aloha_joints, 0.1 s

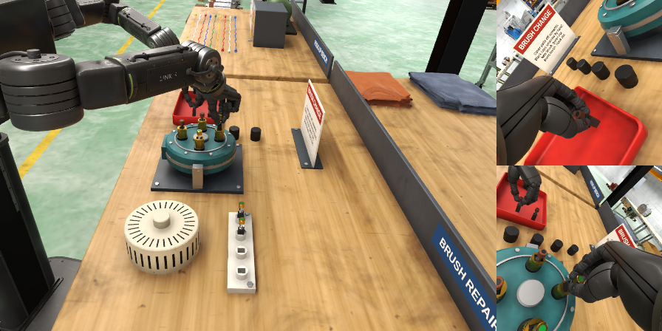R joints 96 11 -97 78 101 -46 -4, 541 121 1024, -2 5 -100, 36 93 4, 3, tips 13 31 104, 20 48 105, 5 46 105, -8 34 51, -18 34 47. L joints 109 101 -124 132 56 -45 33, 401 354 938, 5 -1 -100, -98 17 -5, 2, tips 13 -31 104, 20 -46 105, 5 -46 105, -8 -35 51, -18 -34 47. Torso joints 728. Base. Camera 731 -655 1435, -12 82 -56, 98 19 7
[1.896, 1.768, -2.159, 2.312, 0.972, -0.793, 0.582, 0.03, 0.013, -0.031, 0.104, 0.020, -0.046, 0.105, 0.005, -0.046, 0.105, -0.008, -0.035, 0.051, -0.018, -0.034, 0.047, 1.676, 0.192, -1.695, 1.362, 1.769, -0.801, -0.062, 0.04, 0.013, 0.031, 0.104, 0.020, 0.048, 0.105, 0.005, 0.046, 0.105, -0.008, 0.034, 0.051, -0.018, 0.034, 0.047, 0.728, 0.000, 0.000, 0.000]

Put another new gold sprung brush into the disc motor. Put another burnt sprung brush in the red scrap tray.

[1.886, 1.760, -2.174, 2.304, 0.949, -0.774, 0.598, 0.00, 0.013, -0.035, 0.103, 0.019, -0.044, 0.105, 0.005, -0.044, 0.104, -0.008, -0.035, 0.051, -0.018, -0.034, 0.047, 1.664, 0.192, -1.700, 1.361, 1.761, -0.792, -0.064, 0.01, 0.013, 0.033, 0.103, 0.019, 0.046, 0.104, 0.005, 0.045, 0.104, -0.008, 0.034, 0.052, -0.018, 0.034, 0.047, 0.728, 0.000, 0.000, 0.000]
